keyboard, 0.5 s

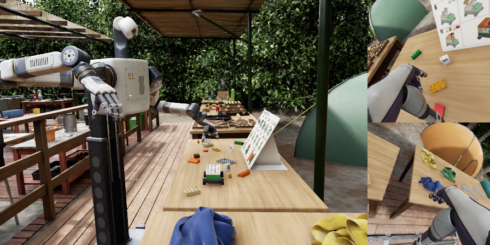R -255 112 909, 0 100 0, 88 0 -48, 96, tips 15 -12 123, 21 106 124, 4 106 125, -13 107 122, -28 104 102. L 158 384 1779, 4 100 -8, -86 -1 -50, 72, tips 15 12 123, 15 -105 124, 6 -44 74, -10 -40 66, -21 -39 59. Base. Camera 468, -1 15 99, 100 4 0

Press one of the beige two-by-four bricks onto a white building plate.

L> d7 r3 w118 i3 q9 j2
